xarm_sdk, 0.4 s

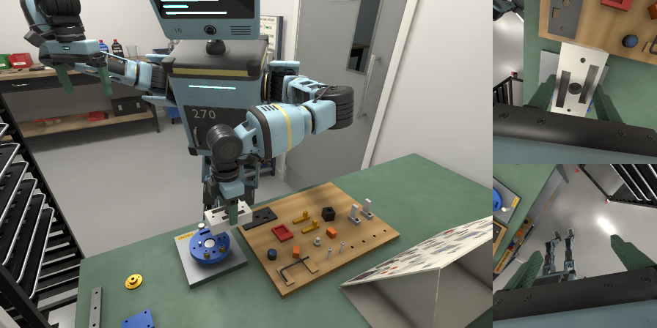R 410 -257 410, 0 0 -100, 0 -100 0, 110. L 513 147 130, -1 0 -100, 79 61 0, 58. Base. Camera 1008 296 603, -83 -16 -53, -19 98 0
right.set_servo_cartesian([410.0, -257.0, 409.7, -180.0, -0.2, 0.0])
right.set_gripper_position(850)
left.set_servo_cartesian([512.7, 147.3, 130.4, -179.7, -0.2, 127.6])
left.set_gripper_position(447)
base.move(0.0, 0.0, 0.0)

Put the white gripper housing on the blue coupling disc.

right.set_servo_cartesian([409.7, -257.2, 409.8, -179.9, -0.2, 0.0])
left.set_servo_cartesian([558.0, 105.1, 120.0, -180.0, 0.1, 127.5])
left.set_gripper_position(369)
